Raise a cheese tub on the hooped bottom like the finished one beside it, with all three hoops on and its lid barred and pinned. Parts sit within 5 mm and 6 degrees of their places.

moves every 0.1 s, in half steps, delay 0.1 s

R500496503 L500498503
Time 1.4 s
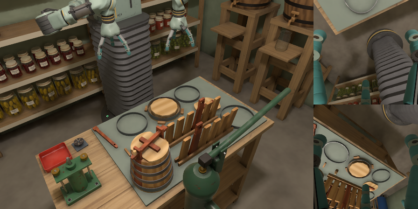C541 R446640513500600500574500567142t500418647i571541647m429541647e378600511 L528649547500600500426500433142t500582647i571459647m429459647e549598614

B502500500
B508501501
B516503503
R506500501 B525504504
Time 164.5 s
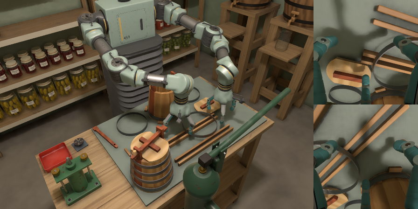C541 R523700438496600499421498561109t500437646i554531647m446531647e459636465 L576700460503600501486502401109t500563647i554469647m446469647e569632530

R497520502 L490520500
R500526503 L489528499
R504526505499502498500 L488526497
R507518505 L488518497
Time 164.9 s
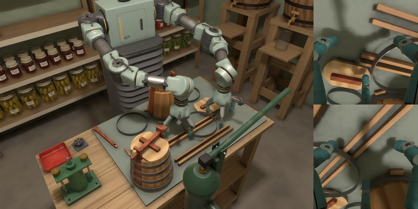C541 R523703438496600499421498561109t500437646i554531647m446531647e460638466 L574704459503600501486502401109t500563647i554469647m446469647e567635529

R509510508 L485508497
R512502508 L483502498
R512494508 L483494498
R508484507 L486484498
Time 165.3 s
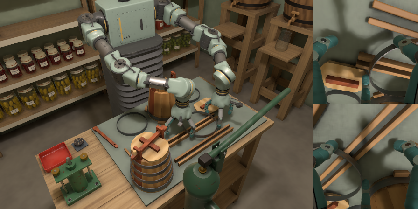C541 R525705439497600498422499562109t500437646i554531647m446531647e461639467 L573705459503600501486502401109t500563647i554469647m446469647e567636528

R501464507 L486464501
R495442509 L485442504500500500500
R488416514502500499500t500499500m498498500 L480416511
R481392518m498497500 L474392515t500501499
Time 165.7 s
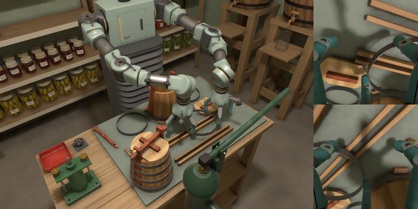C541 R525699440497600498422499562109t500438647i554531647m447534647e460635466 L572699459503600501486502401109t500562647i554469647m447467647e568632529

R475376523502498496500t500498500 L471376521500500503500t500502499m498502499
R471366525m498496500 L465366523
R468364528 L464364526498500504500
R467362529503500498500m497496500e467430478 L461362525498502504500m497503500e516430513
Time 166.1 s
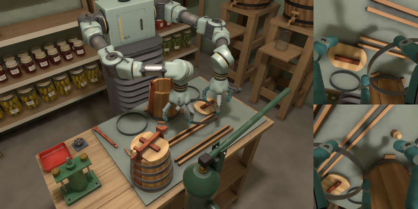C541 R522683442498600499422499562109t500437647i554531647m446533647e455628461 L569683461503600501487501401109t500563646i554469647m447467646e572624531

R464364531503500498500m497496500 L460364529
R457368536503500495500m497495500 L454368532499502506500
R446382545504498492500 L442382543497502510500m497503500
R432400556504498489500 L427398553497500512500
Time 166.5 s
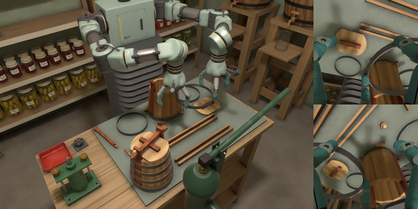C541 R517664446500600500422500562109t500437647i554531647m446533647e449617458 L563664465501600500486500401109t500563646i554469647m446467646e575613534

R415428567507500487500m496495500 L411426565494500515500m497504500
R403452577508500484500 L402452575494500518500m496504500
R395476583509500483500 L394474582492502519500
R392490586508498481500t500499500 L391490584493502521500
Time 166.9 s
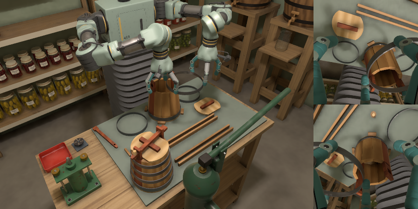C541 R505653456507600502422504562110t500437647i554531647m446532647e435613453 L552653474494600497487496401109t500563646i554469647m447467647e579608540

R393500584508498481500e396566488 L391498584493502521500m495505500
R398504581508498481500m496494499e404566495 L395504580493500521500t500502501e515560519
R417504569508500484500 L413504567494500518500
R437504552m495494499 L433504551496500514500m495506500
